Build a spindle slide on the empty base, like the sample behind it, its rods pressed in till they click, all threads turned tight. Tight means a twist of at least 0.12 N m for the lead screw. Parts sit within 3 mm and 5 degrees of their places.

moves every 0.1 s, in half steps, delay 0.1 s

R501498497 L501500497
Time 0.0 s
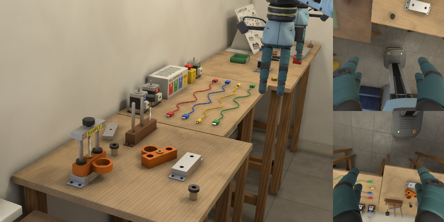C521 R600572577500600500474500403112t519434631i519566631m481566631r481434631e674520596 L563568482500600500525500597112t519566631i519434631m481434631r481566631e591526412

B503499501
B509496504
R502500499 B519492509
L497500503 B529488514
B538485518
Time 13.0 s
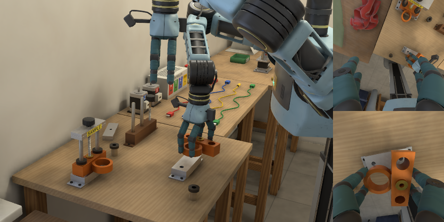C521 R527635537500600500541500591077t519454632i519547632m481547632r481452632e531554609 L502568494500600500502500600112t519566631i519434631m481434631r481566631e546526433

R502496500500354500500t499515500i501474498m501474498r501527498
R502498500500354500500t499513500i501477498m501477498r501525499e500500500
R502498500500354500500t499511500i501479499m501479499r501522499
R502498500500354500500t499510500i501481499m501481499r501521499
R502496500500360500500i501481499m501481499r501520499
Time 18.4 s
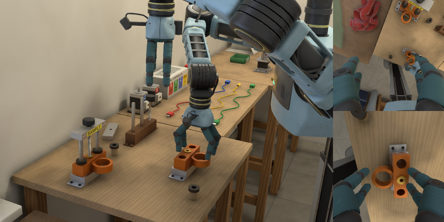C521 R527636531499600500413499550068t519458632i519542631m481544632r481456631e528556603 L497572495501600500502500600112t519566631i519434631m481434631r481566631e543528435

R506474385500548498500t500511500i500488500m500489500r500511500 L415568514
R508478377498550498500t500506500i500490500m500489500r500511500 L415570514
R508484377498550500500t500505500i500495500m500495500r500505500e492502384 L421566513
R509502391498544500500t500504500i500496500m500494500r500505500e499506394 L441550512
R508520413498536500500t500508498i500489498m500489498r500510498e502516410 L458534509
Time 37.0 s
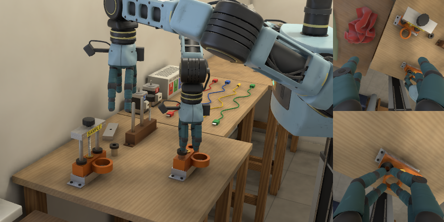C521 R522633532501600501491499600010t519487631i519513631m481513631r481487631e529554604 L478587498500600500502500600112t519566631i519434631m481434631r481566631e533535445

R501504518
R501508516
R501512510
R500512506
R502514502
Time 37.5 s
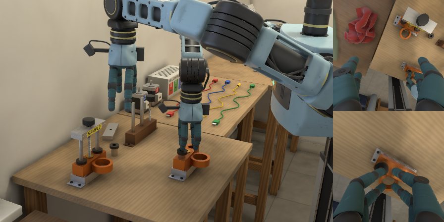C521 R522634535501600501491500600012t519486631i519514631m481514631r481486631e530555606 L478587498500600500502500600112t519566631i519434631m481434631r481566631e533535445

R502516500
R502518500
R502522502
R502524504t500497501
R502526504
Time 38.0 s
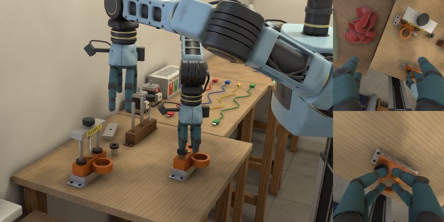C521 R522636534500600500491500600008t519490629i519514631m481514631r481486631e529556606 L478587498500600500502500600112t519566631i519434631m481434631r481566631e533535445

Rt500494503
Rt500493504
Rt500491505
Rt500490505
Rt500489505
Rt500488505
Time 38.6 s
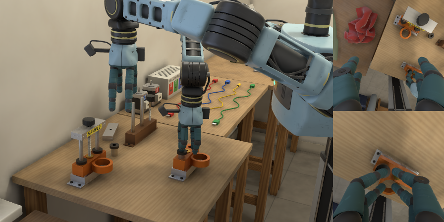C521 R522636534499600499491501600008t519490629i519514631m481514631r481486631e529556606 L478587498500600500502500600112t519566631i519434631m481434631r481566631e533536445

R502518502t500487505 L500498500
R502520500t500487506
R504520498t500486506
R504522498t500485506
R504522498
R504524498t500484505
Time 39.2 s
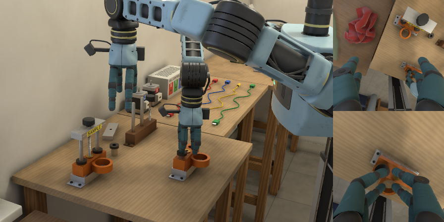C521 R522637534499600500491500600009t519490630i519514631m481514631r481486631e529556606 L478587499500600500502500600112t519566631i519434631m481434631r481566631e533536445

R504526498t500483505
R504526498t500482505
hold
Rt500481505
Rt500480505
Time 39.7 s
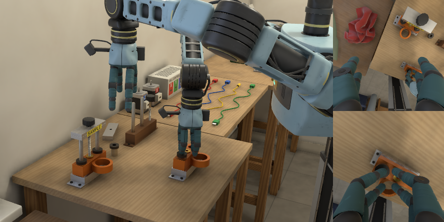C521 R522638534499600500491500600009t519489630i519514631m481514631r481486631e529557606 L478587499500600500502500600112t519566631i519434631m481434631r481566631e533536445

Rt500479505
R504520496
Rt500478505
R504520496
R504522498t500477506
R504524498
R504528498t500476506
R504530498t500476505
R504532496t500476505
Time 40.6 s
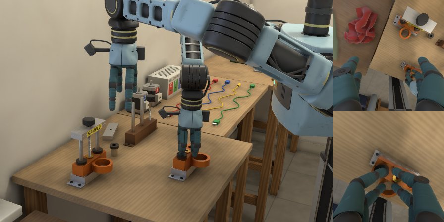C521 R521639535499600500491500600011t519488631i519514631m481514631r481486631e529557606 L478586499500600500502500600112t519566631i519434631m481434631r481566631e533536445

R504530496t500476505
Rt500476505
R504530494
Rt500476505m500501501
Rt500475505
Rm500502501
hold
R504524496
R504514496t500474505
R504504496
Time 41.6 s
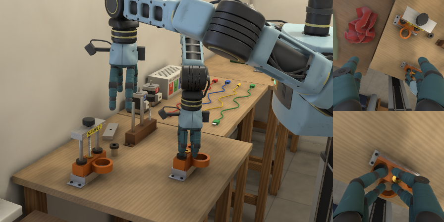C521 R521639535499600500491500600011t518487631i519514631m481513630r481486631e529558606 L478587499500600500502500600112t519566631i519434631m481434631r481566631e533536445

R504494496m500503502
R504484496m500501501
R504478496
R504472496t501487501m500499499
R504470498t501496500m500499499
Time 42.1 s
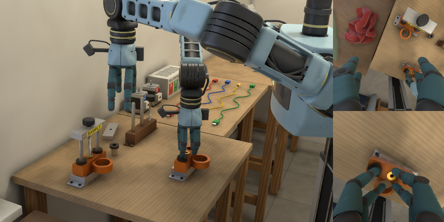C521 R522636535500600501491499600031t518467636i519514631m481515632r481486631e529556606 L478587498500600500502500600112t519566631i519434631m481434631r481566631e533536445

R502474500t500505499
Rt500517497
Rt500519496
Rt500515497
hold
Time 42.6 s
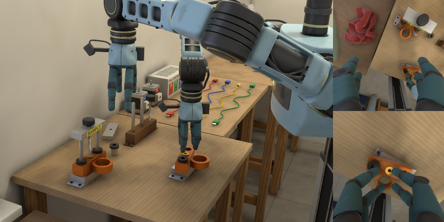C521 R522633534501600501491499600017t519481632i519514631m481514631r481486631e530555607 L478587498500600500502500600112t519566631i519434631m481434631r481566631e533535445

Rt500503499
hold
hold
hold
R502502498
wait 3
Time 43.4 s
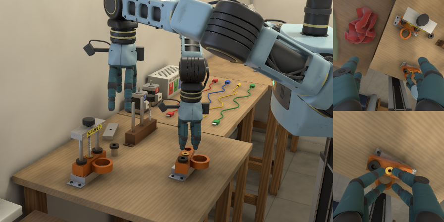C521 R522633534501600501491499600012t519486631i519514631m481514631r481486631e529555606 L478587498500600500502500600112t519566631i519434631m481434631r481566631e533535445

R494498504500502500500t500497500i500502500m500502500r500497500
R481496511500504500500t500485500i500514500m500514500r500486500
R455492521500508500500i500514500r500486500
R430490531500510500500
R406488540500514502500e507500518
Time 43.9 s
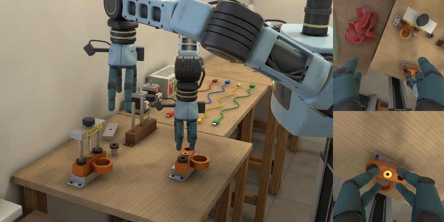C521 R516632536501600501494500600038t519472631i519526631m481526631r481474631e530555608 L478587498500600500502500600112t519566631i519434631m481434631r481566631e533535445

R393488549500516502500e507500518
R383488552500518502500e503504508
R381492554500518502500e500508504
R379496554500518502500
R379500554500518502500
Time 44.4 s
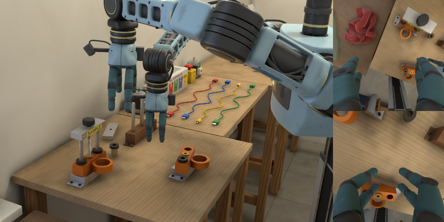C521 R493630546501600500506500600041t519471631i519528631m481528631r481472631e531556610 L478587498500600500502500600112t519566631i519434631m481434631r481566631e533535445

R381504554500518502500
R387510550500516504500
R406526540500514504500
R432542531500510504500
R461548519
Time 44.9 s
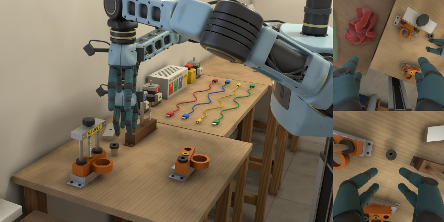C521 R472634555501600500516500599041t519471631i519528631m481528631r481472631e528561605 L478587498500600500502500600112t519566631i519434631m481434631r481566631e533535445

R485544509
R496528502
hold
hold
hold
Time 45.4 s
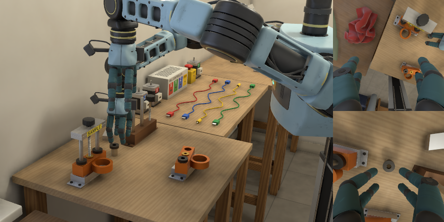C521 R470639557500600500517500599041t519471631i519528631m481528631r481472631e527565604 L478587498500600500502500600112t519566631i519434631m481434631r481566631e533535445

hold
R502506500
R502516500
R502530500502500500500
R502540502
R502540502
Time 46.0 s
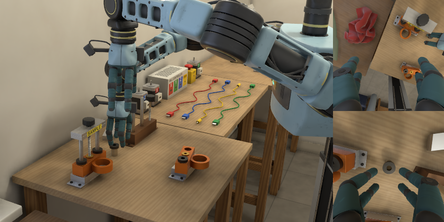C521 R469643557500600501517499599041t519471631i519528631m481528631r481472631e527567602 L478587498500600500502500600112t519566631i519434631m481434631r481566631e533535445

R502532502
R502520500
hold
hold
hold
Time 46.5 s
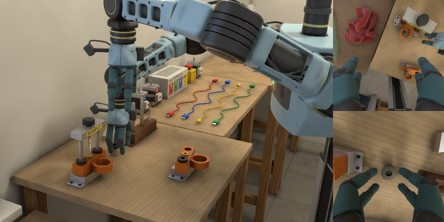C521 R469648557500600501517499599041t519471631i519528631m481528631r481472631e527569602 L478587498500600500502500600112t519566631i519434631m481434631r481566631e533535445

hold
hold
hold
R504498500
R504496500
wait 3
Rt500505500i500495500m500495500r500505500
hold
Rt500505500i500495500m500495500r500505500
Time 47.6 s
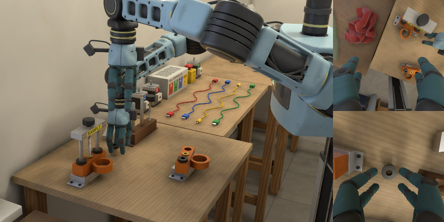C521 R469647557500600501517499599037t519474631i519526631m481526631r481474631e527569602 L478587498500600500502500600112t519566631i519434631m481434631r481566631e533535445

Rt500505500i500495500m500495500r500505500
Rt500505500i500495500m500495500r500505500
Rt500503499i500495499m500495499r500505499
Rt500506498i500490497m500491497r500509497
Rt500507498i500488496m500490497r500511497
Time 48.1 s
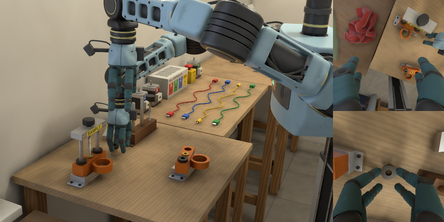C521 R469647557500600501517499599026t519479631i519521631m481519631r481481631e527569602 L478587498500600500502500600112t519566631i519434631m481434631r481566631e533535445

Rm500492497r500509497
R502488500t500508498i500488496m500494498r500506498
R506474500500502500500
R520454495500508500500m500498500
R541440489500516500500
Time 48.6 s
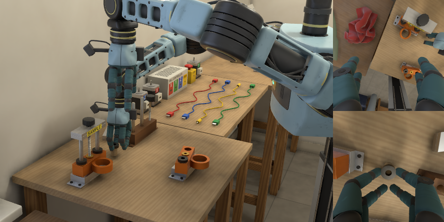C521 R470645556500600501518499598024t519480631i519520631m481509627r481491627e527567603 L478587498500600500502500600112t519566631i519434631m481434631r481566631e533535445

R571440481500528500500t500506499i500489497m500501501r500499501
R594448474500538500500i500490497m500502501r500498501e516452537
R612458469500544500500t500505499i500491498m500503501r500497501
R618462466500546498500t500504499i500493499m500505502r500496502
R622464466498548498500t500503499i500495499m500505502r500495502
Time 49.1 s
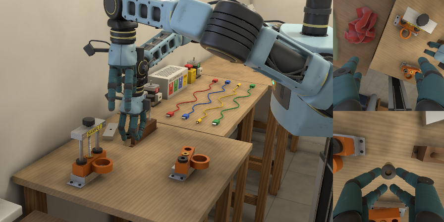C521 R484635552499600501538500593025t519480631i519521631m481511628r481489628e531558611 L478587498500600500502500600112t519566631i519434631m481434631r481566631e533535445

R622464466498548498500t500502499i500496499m500505501r500495501
R622464466500550498500m500504501r500496501
R622464466500550498500i500496499r500497501
R620464466500548498500t500505498i500492497m500498499r500502499e510464503
R616468466500546498500t500508498i500488496m500493498r500507498
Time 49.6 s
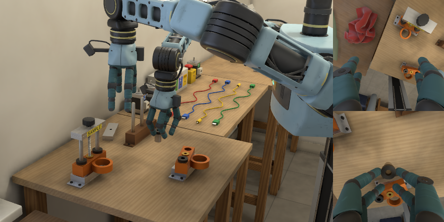C521 R508628545499600500566500575026t519479631i519521631m481516630r481484630e534551614 L478587498500600500502500600112t519566631i519434631m481434631r481566631e533535445

R600490471500540498500i500487496m500492497r500508497
R581514479500532498500
R551532487500520498500m500497499
R528536492t500506498i500490497m500501500r500499500
R512526497t500505499i500492498m500504502r500496502
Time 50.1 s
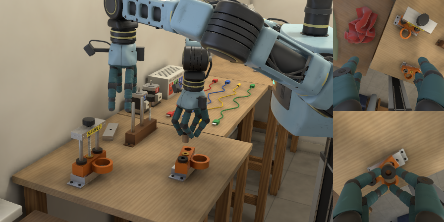C521 R524629541499600500581500558024t519480631i519520631m481509628r481491627e533550612 L478587498500600500502500600112t519566631i519434631m481434631r481566631e533535445

Rt500504499i500494498m500506502r500494502
hold
Rt500503499i500495498m500504501
Rt500504499i500493498m500501500r500499500
Rt500507498i500489497m500496499r500504499
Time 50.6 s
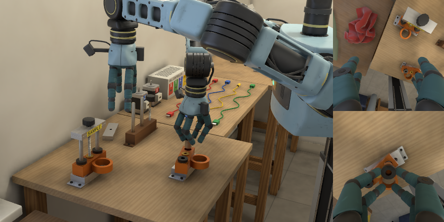C521 R525631540500600500582500557025t519479631i519521631m481515629r481486629e533550612 L478587498500600500502500600112t519566631i519434631m481434631r481566631e533535445

R500500500498500498500t500508498i500487496m500494498r500506498
R500504502496500496500m500494498r500506498
R500508504496500494500m500497499r500503499
R500512504t500506498i500490497m500501500r500499500
R502512502498500496500t500504499i500492498m500504502r500496502
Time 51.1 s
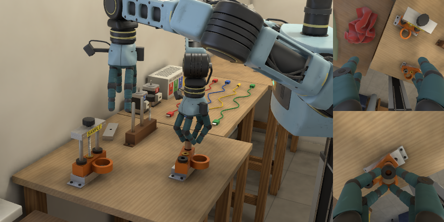C521 R525632541502600498582499558025t519480631i519520631m481509628r481491628e533552613 L478587498500600500502500600112t519566631i519434631m481434631r481566631e533535445

R502512500i500494499m500505502r500495502
R502508500t500503499i500495499m500505502r500495502
R502506500m500504501r500496501
R502502500t500502500i500495499r500497501
Rt500503499i500493498m500501500r500499500
Rt500506499i500490497m500496499r500504499
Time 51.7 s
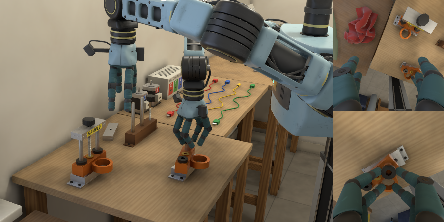C521 R525634541503600498582499558025t519480631i519521631m481516630r481485630e533553613 L478587498500600500502500600112t519566631i519434631m481434631r481566631e533535445

Rt500506498
Rt500509497i500486495m500492497r500508497
Rt500515495i500476491m500484493r500515493
Rt500519492i500470485m500480489r500520489
R502506500i500470486m500485492r500515492
R502510500t500518493i500472487m500488494r500512494
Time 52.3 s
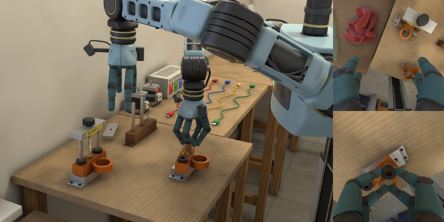C521 R525634541503600498582499558023t519481630i519520631m481506626r481495626e533553613 L478587498500600500502500600112t519566631i519434631m481434631r481566631e533535445

R502516500t500517494i500473488m500489495r500511495
R502522500t500516495i500473489m500490495r500510495
R502526500i500474489
R502524502t500515495i500475490m500491496r500509496
hold
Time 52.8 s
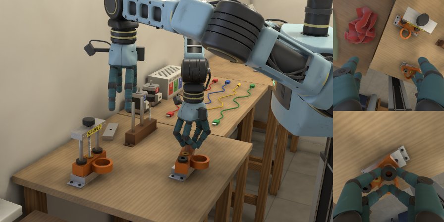C521 R525638541503600498582498558016t519484630i519516630m481506627r481494627e532555612 L478587498500600500502500600112t519566631i519434631m481434631r481566631e533536445

R502504500t500508498i500485495m500496499r500504499
Rt500505499i500489497m500499500r500501500
Rt500504499i500492498m500502501r500498501
Rt500503500i500494499m500504502r500496502
Rt500502500i500496499m500505502r500495502
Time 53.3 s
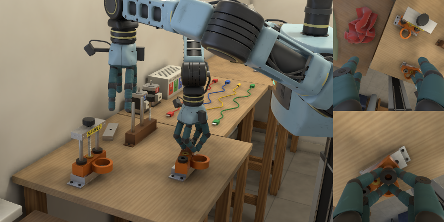C521 R525638541503600498582499558016t519484630i519516631m481508628r481492628e532555612 L478587498500600500502500600112t519566631i519434631m481434631r481566631e533535445

Rt500501500i500498500m500501501r500499501
Rt500500499i500499500m500498499r500502499
Rt500498500i500502500m500499499r500501499
Rt500496500i500504500m500502499r500498499
Rt500489500i500511499m500514501r500486501
Rt500488500i500511500m500516502r500483502
Rt500488500i500507500m500515502r500485502
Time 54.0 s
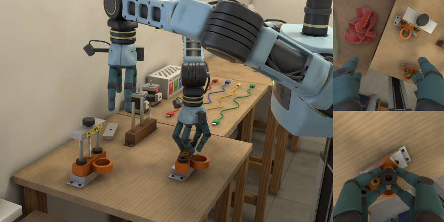C521 R525639541503600498582498558035t519474631i519525631m481518630r481482629e532555612 L478587498500600500502500600112t519566631i519434631m481434631r481566631e533535445

Rt500497500i500503500r500490501
Rm500505501r500490502
Rm500503501r500490502
R502496500r500491501
R502490500500500502500r500491501
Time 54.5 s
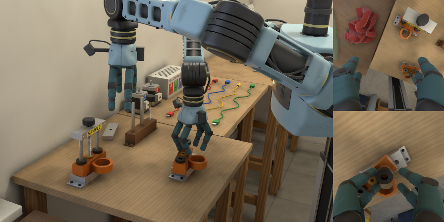C521 R525638541503600498582499558041t519471631i519528631m481528631r481473631e532555613 L478587498500600500502500600112t519566631i519434631m481434631r481566631e533535445

R502476500502500504500r500492501
R502462498504500504500
R504456498504500504500r500501500
R506460496504500504500t500501501r500504500
R506470498r500505500
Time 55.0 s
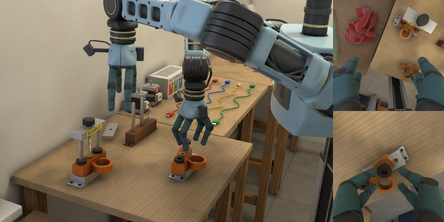C521 R525632541501600500582499558041t519471631i519528631m481528631r481468631e533552612 L478587498500600500502500600112t519566631i519434631m481434631r481566631e533535445

hold
hold
hold
hold
Rt500513499i500489500m500487499r500512499
hold
